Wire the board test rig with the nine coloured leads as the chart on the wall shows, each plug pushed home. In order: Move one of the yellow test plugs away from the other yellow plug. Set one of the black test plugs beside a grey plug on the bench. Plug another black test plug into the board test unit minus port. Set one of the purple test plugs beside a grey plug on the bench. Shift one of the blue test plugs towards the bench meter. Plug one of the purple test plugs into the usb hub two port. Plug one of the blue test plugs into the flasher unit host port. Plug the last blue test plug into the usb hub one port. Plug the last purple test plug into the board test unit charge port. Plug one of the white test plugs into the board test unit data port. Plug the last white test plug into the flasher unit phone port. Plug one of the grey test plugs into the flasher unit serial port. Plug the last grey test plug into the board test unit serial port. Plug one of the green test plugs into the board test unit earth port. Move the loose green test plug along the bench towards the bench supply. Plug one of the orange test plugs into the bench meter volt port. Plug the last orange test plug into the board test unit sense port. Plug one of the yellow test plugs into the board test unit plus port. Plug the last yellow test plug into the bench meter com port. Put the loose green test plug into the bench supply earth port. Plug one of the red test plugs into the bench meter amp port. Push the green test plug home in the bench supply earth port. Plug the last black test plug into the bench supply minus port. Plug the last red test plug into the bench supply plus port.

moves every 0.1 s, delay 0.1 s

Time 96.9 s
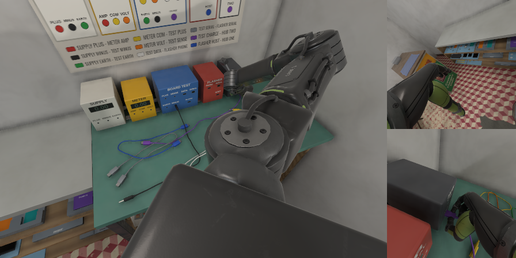C550 R551639424487591540591495541004t518533606i518559608m507545562r490543555l478542551e567550344 L397579185500600500592500461096t515512623i521394624m504394625r487393622l472396602e447553107 E433550

Rt500499500i500501500m500500499l499500500
Rt500496501i500503500m500500499l500500499
Rt500494502i500505500
Rt500492501i500508500m500499505r500498504l501500501
Rt500496500m500500507l502497506
Rt499499499i499503500m500499509r500498507l502496506
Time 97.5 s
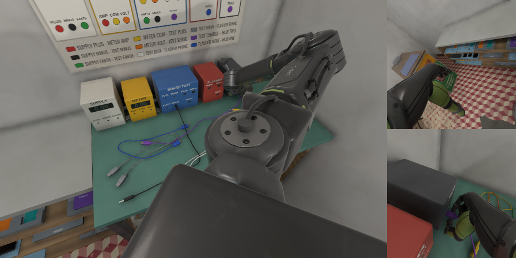C550 R551639424487591540591495541012t518527608i518564608m507545562r490543556l477542550e567550344 L397579185500600500592500461096t515512623i521394624m504394625r487393622l472396602e447553107 E433550

R500497499m500499507r500500504l501499504
R501492497m499499505r500500503l500500502e507501494
R502486493m499500503r500500502l500500502
R503477487m500500502r500500502l500500502
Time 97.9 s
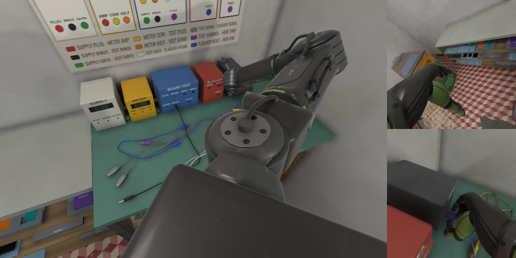C550 R551638424487591540591495541014t517526607i517567608m507543572r490541562l479540556e569550343 L397579185500600500592500461096t515512623i521394624m504394625r487393622l472396602e447553107 E433549

R505470480499501500500r500500502
R495471474497506501500r500500502l500500502
R482477471494513503500e506497493
R470489473492517505500r500499501e495506506
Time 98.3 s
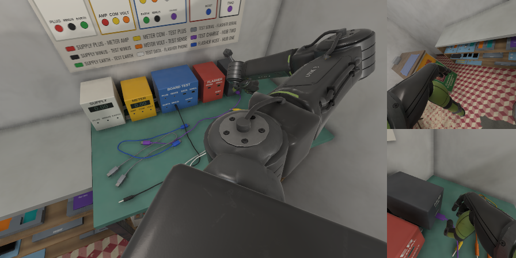C550 R551626416488591539593497537014t517526607i517567608m506543574r490541565l478540558e575546336 L397579185500600500592500461096t515512623i521394624m504394625r487393622l472396602e446553107 E433550

R462499477490520508500l501500501
R459503478490521509500
R458504477491522509500
R457503476493523509500
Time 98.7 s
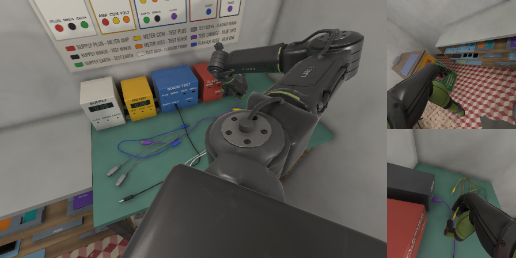C550 R537624404488595530599510509014t517526607i517567608m507543574r490540566l479539560e571548341 L397579185500600500592500461096t515512623i521394624m504394625r487393622l472396602e447553107 E433550

R455502475494523508500
R454503474496524505500
R453503474497525502500
R453503474497525500500
